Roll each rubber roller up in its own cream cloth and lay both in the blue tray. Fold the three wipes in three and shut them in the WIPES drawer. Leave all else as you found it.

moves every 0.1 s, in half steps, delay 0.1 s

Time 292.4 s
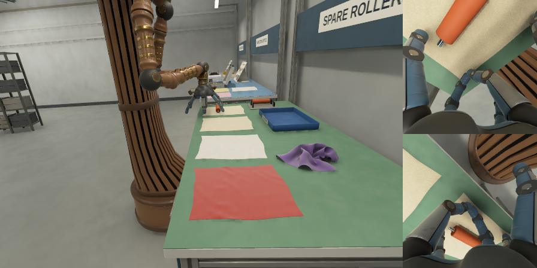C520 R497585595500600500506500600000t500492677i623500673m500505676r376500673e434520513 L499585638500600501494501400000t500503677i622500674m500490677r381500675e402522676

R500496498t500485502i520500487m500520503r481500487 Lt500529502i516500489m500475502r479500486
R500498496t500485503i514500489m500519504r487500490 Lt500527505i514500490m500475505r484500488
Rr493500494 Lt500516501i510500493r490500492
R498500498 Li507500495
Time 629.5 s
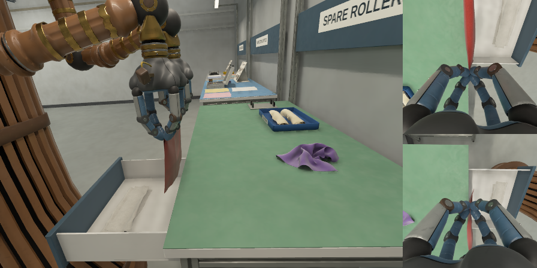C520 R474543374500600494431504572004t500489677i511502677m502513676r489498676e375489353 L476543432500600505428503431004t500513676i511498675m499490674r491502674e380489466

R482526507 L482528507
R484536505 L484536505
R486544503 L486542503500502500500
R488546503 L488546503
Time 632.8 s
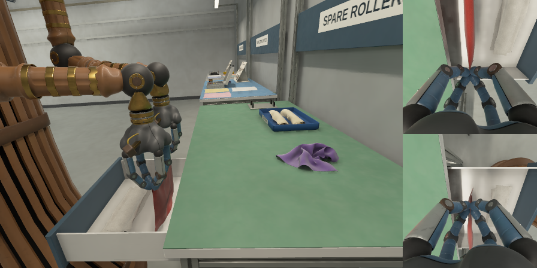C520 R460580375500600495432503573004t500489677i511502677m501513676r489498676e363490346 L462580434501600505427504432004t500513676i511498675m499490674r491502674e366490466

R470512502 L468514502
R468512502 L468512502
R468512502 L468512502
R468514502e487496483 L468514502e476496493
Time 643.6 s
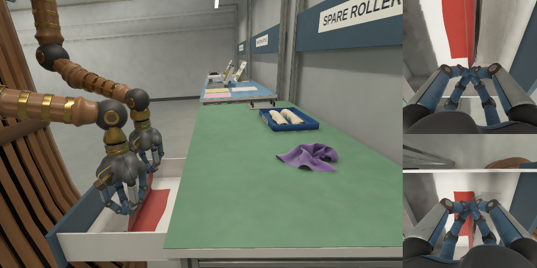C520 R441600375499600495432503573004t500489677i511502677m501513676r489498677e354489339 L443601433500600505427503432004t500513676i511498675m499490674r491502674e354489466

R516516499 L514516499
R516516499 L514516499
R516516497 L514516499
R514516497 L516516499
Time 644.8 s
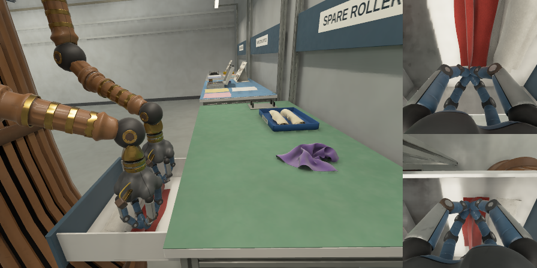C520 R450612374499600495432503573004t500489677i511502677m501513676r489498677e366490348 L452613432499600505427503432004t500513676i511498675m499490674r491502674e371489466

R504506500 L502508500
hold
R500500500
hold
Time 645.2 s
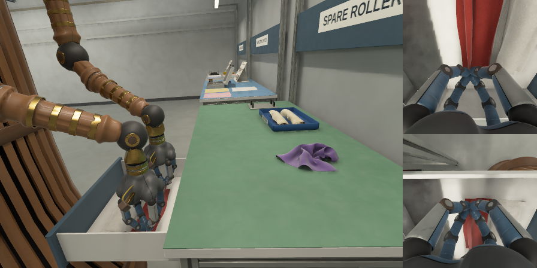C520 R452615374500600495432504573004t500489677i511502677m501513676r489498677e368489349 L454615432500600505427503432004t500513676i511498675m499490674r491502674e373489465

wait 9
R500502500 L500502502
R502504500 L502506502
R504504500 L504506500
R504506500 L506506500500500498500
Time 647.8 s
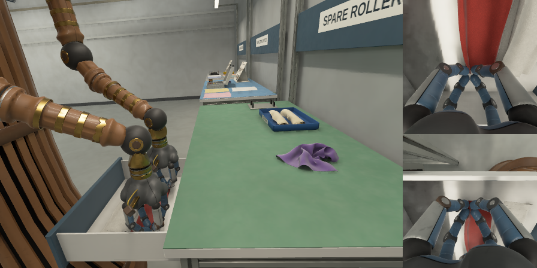C520 R454618373500600495431504573019t500480677i517500677m501518676r483500677e372489351 L456618432500600505427504432020t500521677i518500676m500482676r482500676e377489465

Rt500493501m499508502r491500502 Lt500505501i508500502m500492502r492500502
hold
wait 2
R500498500 L500498500
hold
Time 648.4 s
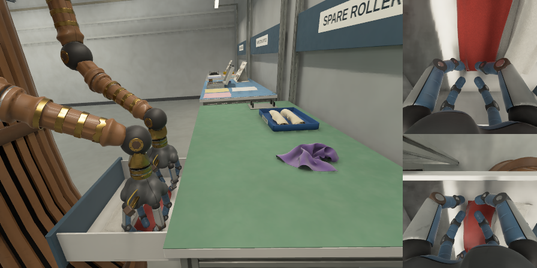C520 R454618373500600495431504573040t500470679i530500679m500530679r470500679e372489351 L456618432500600505427504432040t500530679i530500679m500470679r471500679e377489465

R500498500 L500498500
L500498500
R500496500
L500498500
R500498500
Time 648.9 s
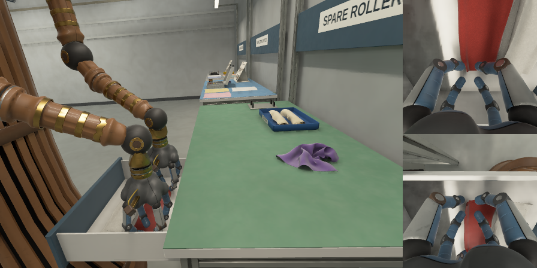C520 R454617373500600495431504573040t500470679i530500679m500530679r470500679e372489352 L456618432500600505427504432040t500530679i530500679m500470679r471500679e378489465

L500498500
R500498502
R500496502 L500496500
R500492500 L498492500t500501500m500499500r499500500
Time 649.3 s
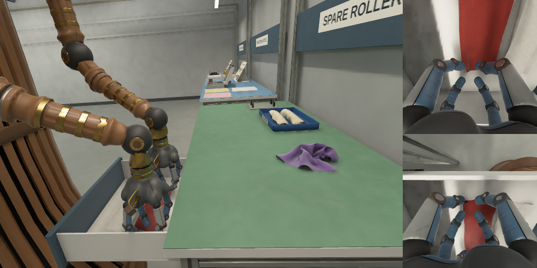C520 R455617374500600495431504573040t500470679i530500679m500530679r470500679e372489352 L457618432500600505427504432040t500530679i530500679m500470679r471500679e378489465

R498488500t500499500m500501500r499500500 L498486500i501500500
R498482500t500499500 L498484500
R498478500t500499500i502500501m500502500r498500500 L500478500t500501500i502500500m500498500r498500500
R500476500i501500501m500501500r500500499 L500474502i501500500m500499500r499500500
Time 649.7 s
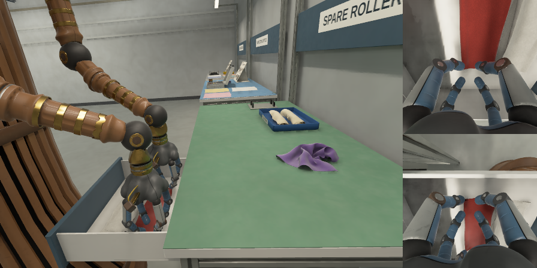C520 R455615374500600495431504573041t500469679i530500679m500530679r470500679e370489351 L457615432500600505427504432042t500531679i530500679m500470679r470500679e376489465

R500472498t500498500i503500500m500502500r498500500 L500470502t500502500i502500500m500498500r498500500
R500466500 L500468500
R498472500r498500500 L500474500
R498488500
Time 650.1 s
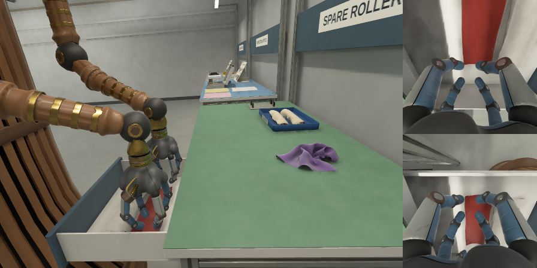C520 R455608374500600495431504573045t500467679i533500679m500532679r468500679e367489349 L457608432501600505427504432045t500533679i532500679m500468679r468500679e372489466

L498498500
hold
hold
hold
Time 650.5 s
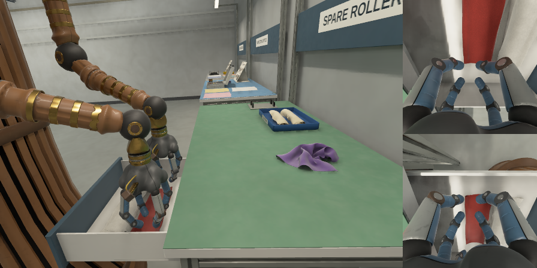C520 R455607373500600495431504573046t500467679i533500679m500532679r467500679e367489348 L457608432500600505427504432046t500533679i533500679m500467679r468500679e372489466

R496486500 L496488500
R496472500m500501500 L496476500
R496464500 L496468500
R496458500t500499500i501500500r499500500 L496464500t500501500i501500500m500499500r499500500
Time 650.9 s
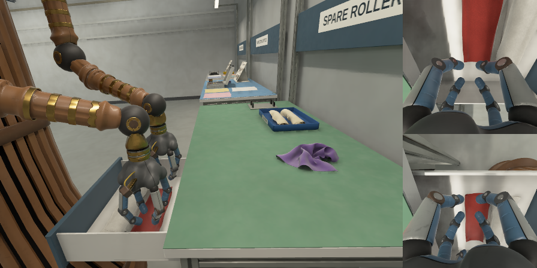C520 R455603373500600495431504573046t500467679i533500679m500533679r467500679e365490347 L457604432500600505427504432046t500533679i533500679m500467679r468500679e370489466

R496452500 L498458500
R498446500t500499500m500501500 L496452500t500501500i502500500m500498500r498500500
R500440500t500499500i501500500r499500500 L498446500t500501500i501500500m500499500
R498434500t500498500i502500500m500502500r498500500 L498442502t500501500i502500500m500499500r498500500
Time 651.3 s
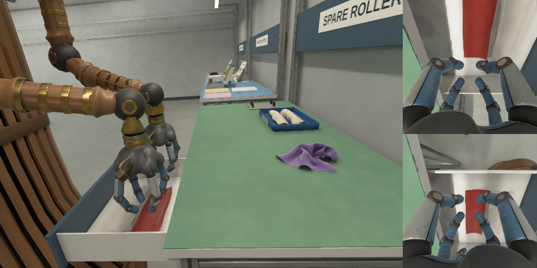C520 R455592373500600495431504573048t500466679i534500679m500534679r466500679e361489344 L456594432501600505427504432048t500534679i534500679m500466679r466500679e365489466

R500430500502502498500 L498438502500500500500t500501500i501500500m500499500
R504426500506504494500t500498500i502500500m500503500r497500500 L500432500498498498500t500502500i502500500m500498500r498500500
R514422499507506490500t500498500i502500500 L504428502494496492500t500502500m500498500
R526420499509508486500t500498500i502500500m500503500r498500500 L510428503491494488500t500503500i503500500m500497500r498500500
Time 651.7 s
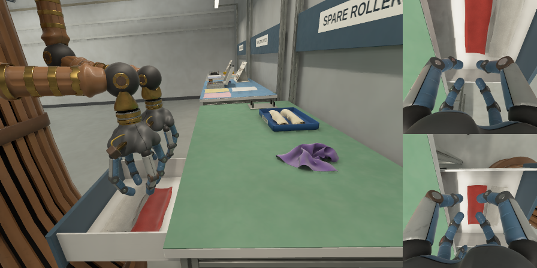C520 R455579373503600497433504574051t500464679i536500679m500535679r464500679e357489341 L456582432501600504427504431050t500535679i535500679m500465679r465500679e360489466

R538422498511510483500t500498500i503500500r498500500 L516428507491492486500r498500500
R546424500511510483500t500498500m500502500r498500500 L524426509489492487500t500502500i503500500m500497500r497500500
R554426501511510483500t500497500i503500500m500503500r497500500 L532428508489492487500t500502500
R558428501511510483500 L538430508489492487500t500503500i503500500m500497500r497500500
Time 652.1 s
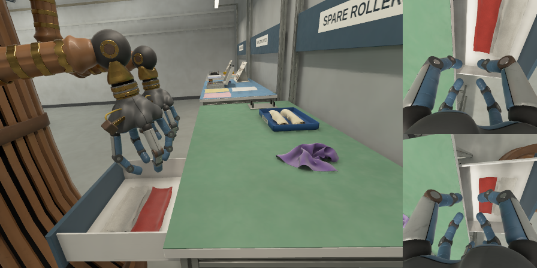C520 R465559374516599505439506579057t500461679i539500679m500538679r462500679e354489339 L461564433512599496432505427057t500538679i538500679m500462679r462500679e353488466

R560434501511508483500t500497500i503500500m500503500r497500500 L540434506489494487500
R558442501509508484500 L540436504489494487500t500502500i503500500m500497500r497500500
R554446501507508486500 L540440504489492487500
R554448501507506488500 L540446502489492487500t500501500i501500500
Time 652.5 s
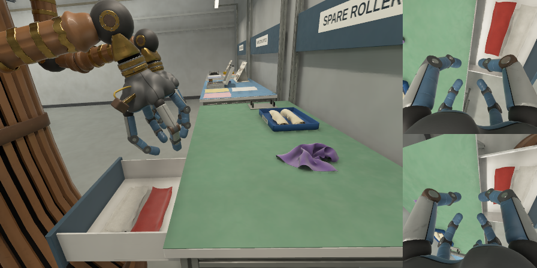C520 R477547374527596511444506583063t500458679i541500679m500541679r459500679e357489342 L469551434521597490436506423062t500541679i541500679m500459679r460500679e353488465

R554452503505504490500 L540450500491494488500
R556452507506504492500 L540450498493496490500
R558452507506506492500 L542452498494496492500
R560452507505506490500 L546452498494496492500
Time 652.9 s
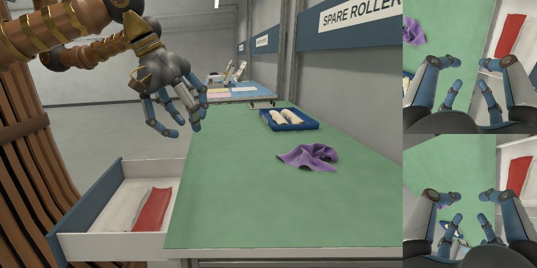C520 R491535375535593515449506586064t500458679i542500679m500542679r459500679e365489346 L480539434531594484441506420064t500542679i542500679m500458679r458500679e357489465

R561452509505504490500 L546452498493496490500
R563454511505504490500 L548452498493496490500
R563454511505504490500 L550454495494496492500
R565454511505504490500 L552456495494496492500
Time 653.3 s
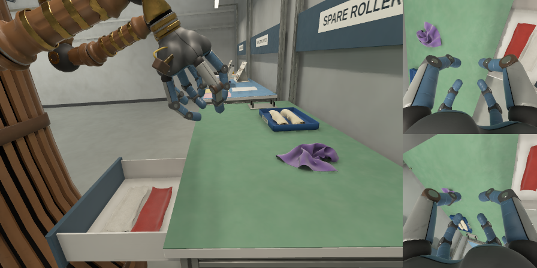C520 R506525377542589517452506588064t500458679i542500679m500542679r458500679e375489352 L491528433537591481444506418064t500542679i542500679m500458679r458500679e364489466

R567456513506506492500 L554458495493496490500
R569458514506506492500 L556456495491496490500
R571460516505504490500e556484535 L558456495491496490500
R571460516505504490500 L560458495493496490500
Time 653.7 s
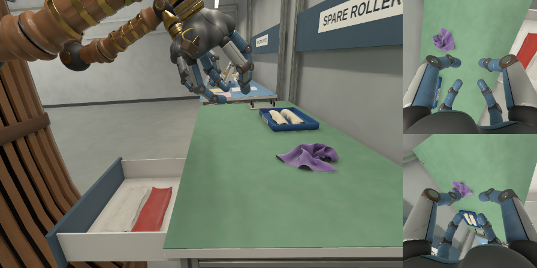C520 R522516380548586519456504590064t500458679i542500679m500542679r458500679e387487358 L504519432543587477447505416064t500542679i542500679m500458679r458500679e375489467

R571462518505506490500 L562462493494496492500
R575464516503506490500 L564462493494496492500
R577466518503506490500 L566462493493496490500
R577468520505506490500 L566464491493496490500
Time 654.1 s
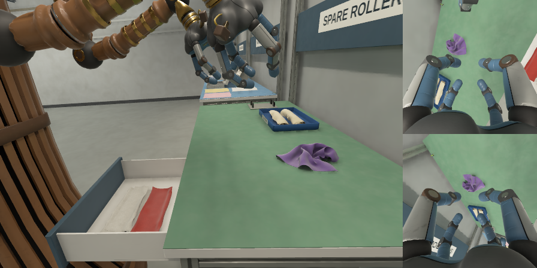C520 R539508384554582521459504591064t500458679i542500679m500542679r458500679e399482365 L519511430549584475450503414064t500542679i542500679m500458679r458500679e387488469

R579470522505504490500 L568468491493496490500
R581472522505504490500 L570468490493496490500
R581474522505506490500e560464529 L569470488493496490500
R579478520505506490500e557462527 L569472486493496490500
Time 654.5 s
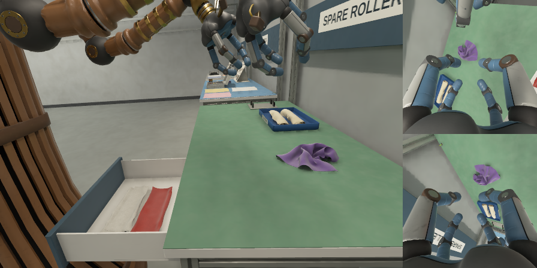C520 R558502389560577522462502593064t500458679i542500679m500542679r458500679e413476370 L535504428555579473453502412064t500542679i542500679m500458679r458500679e399485469

R573480520505504490500e557462521 L567476489493496490500
R569482518504504492500 L562480489494496492500
R563486517504504492500 L554484489496498492500
R557490515504504492500 L550486489496498492500
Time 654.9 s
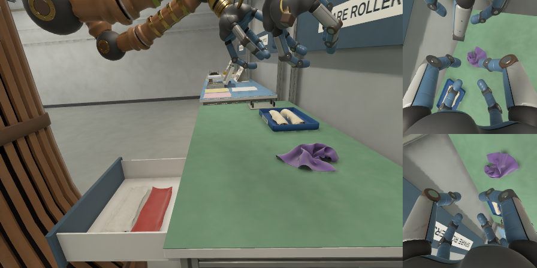C520 R573498394564573523465501594064t500458679i542500679m500542679r458500679e425468375 L549500426559575471455501411064t500542679i542500679m500458679r458500679e411481470

R549492514504504494500 L544488490496498494500e540482506
R543492512504502494500 L538490490496498494500
R537494510502502494500 L532492492
R526496507502502496500 L526492493498498496500
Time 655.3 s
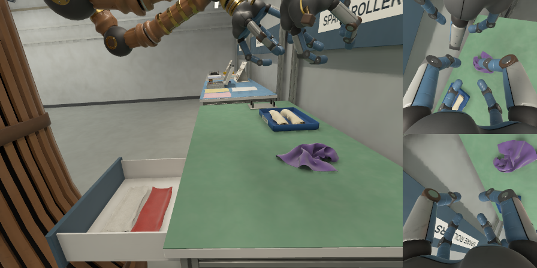C520 R587497397568569524467500594064t500458679i542500679m500542679r458500679e433461377 L561497424563572470457500410064t500542679i542500679m500458679r458500679e418478470

R512498503 L512496497
L502496498
hold
hold
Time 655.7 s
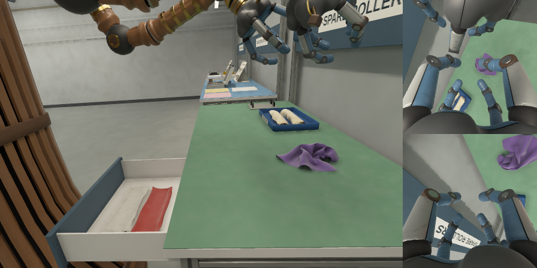C520 R590496398569568524468500595064t500458679i542500679m500542679r458500679e436458377 L564496424564571470457500410064t500542679i542500679m500458679r458500679e421477470

hold
hold
hold
R498498496 L496498496
L496498496
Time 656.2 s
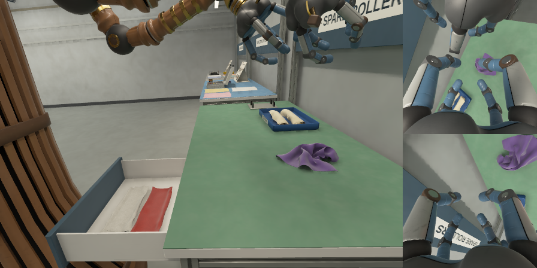C520 R590496398569568524468500595064t500458679i542500679m500542679r458500679e436458377 L564496424564571470457500410064t500542679i542500679m500458679r458500679e421477470

R496498498
hold
hold
R498500498 L498500500
R498506498e508500504 L498506500e508504502
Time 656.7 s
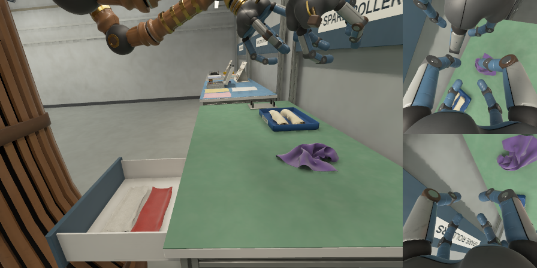C520 R590496398569568524468500595064t500458679i542500679m500542679r458500679e436458377 L564496423564571470457500410064t500542679i542500679m500458679r458500679e421477470

R496514498e508510504 L498516498e508514502
R496524500e508520502 L496524498e508524500
R498532500e508528500 L498532500e508530500
R498540498e508534498 L498540498e506536500
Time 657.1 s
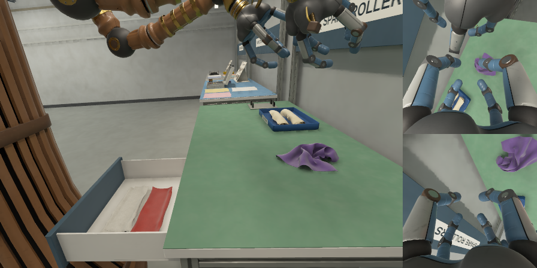C520 R590499398569568524468500595064t500458679i542500679m500542679r458500679e436461377 L564499423564571470457500410064t500542679i542500679m500458679r458500679e421480470

R498548498e508536498 L498548498e504538500
R496552498e506536498 L496552498e504540500
R496544498e506536498 L496544500e504538500
R496538500e508534498 L496536500e508536500
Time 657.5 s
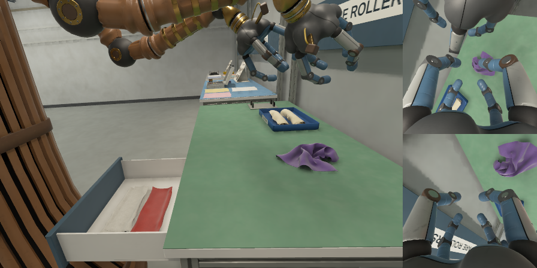C520 R590511398569568524468500595064t500458679i542500679m500542679r458500679e436471377 L564511423564571470457500410064t500542679i542500679m500458679r458500679e421490470

R498536500e508532500 L496536498e508536500
R498538498e508534500 L498540498e508536500
R498536498e508534500 L498538498e508536500
R496538498e508534500 L498538498e508536500
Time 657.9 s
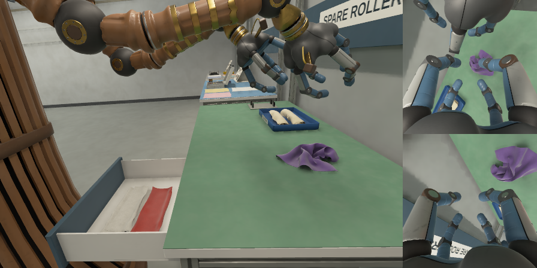C520 R590520398569568524468500595064t500458679i542500679m500542679r458500679e436480377 L564520423564571470457500410064t500542679i542500679m500458679r458500679e421499470

R496538500e508534500 L498536498e508536500
R496540498e508534498 L498538500e506538500
R498538498e508534498 L498538500e506538500
R498538498e508534500 L496540498e506538500
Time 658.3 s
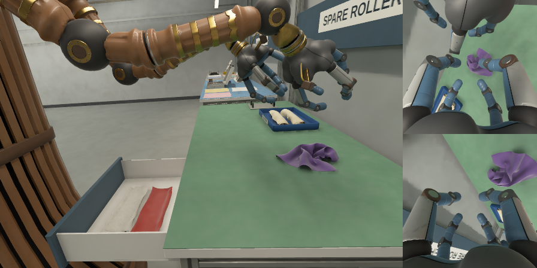C520 R590529398569568524468500595064t500458679i542500679m500542679r458500679e436489377 L564529423564571470457500410064t500542679i542500679m500458679r458500679e421508470

R498536500e508534500 L498538498e508538500
R498538500e508536500 L498538500e508538500
R498542498e508536500 L498542500e506540500
R496542498e506536500 L498542498e506540500
